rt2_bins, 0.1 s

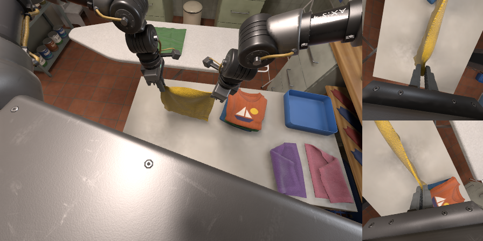R 492 25 1026, 20 17 -97, 98 -10 18, 4. L 451 236 1023, 1 -18 -98, -96 -29 4, 11. Base. Camera 109 23 1530, 41 16 -90, 36 -93 0

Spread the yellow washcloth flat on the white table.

0 113 125 129 127 129 128 241 114 126 129 127 133 128 241 128 128 128
